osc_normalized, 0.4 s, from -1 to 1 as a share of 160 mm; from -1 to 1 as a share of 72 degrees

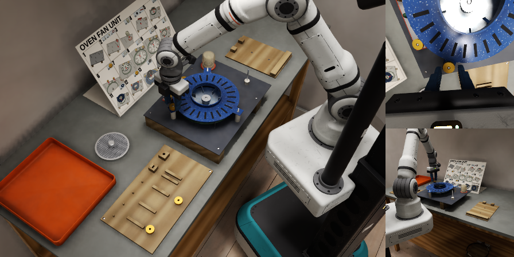R 408 411 142, 0 0 -100, -95 -30 0, 34. Base. Camera -401 826 1170, 52 -32 -79, -52 -85 0

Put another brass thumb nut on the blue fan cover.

[-0.336, 0.171, 0.032, 0.004, -0.002, 0.136, 0.30, 0.000, 0.000, 0.000]
